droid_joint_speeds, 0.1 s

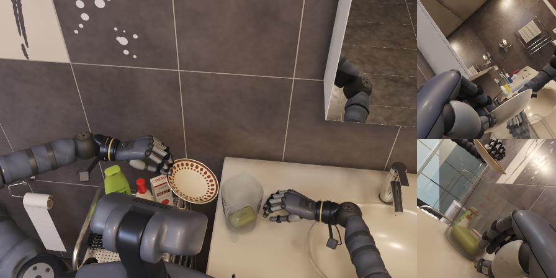R joints 26 53 -34 83 142 -68 -93, 495 -217 41, 10 70 -71, 10 70 71, 13, tips 15 33 125, 21 60 125, 4 61 125, -12 61 122, -28 63 109. L joints 104 60 -108 112 6 40 84, 443 66 266, -1 -75 -67, -1 67 -74, 0, tips 15 -40 124, 21 -54 125, 4 -53 124, -12 -51 120, -27 -51 109. Torso joints 664. Camera -323 -178 1193, 69 12 -72, 14 -99 -2

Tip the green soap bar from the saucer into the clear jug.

[0.08, 0.36, -0.04, -0.11, 0.35, -0.26, -0.09, 0.87, 0.000, 0.000, 0.000, 0.000, 0.000, 0.000, 0.000, 0.000, 0.000, 0.000, 0.000, 0.000, 0.000, 0.000, 0.000, -0.04, 0.00, 0.00, -0.01, 0.00, 0.01, -0.04, 1.00, 0.000, 0.000, 0.000, 0.000, 0.000, 0.000, 0.000, 0.000, 0.000, 0.000, 0.000, 0.000, 0.000, 0.000, 0.000, 0.014]
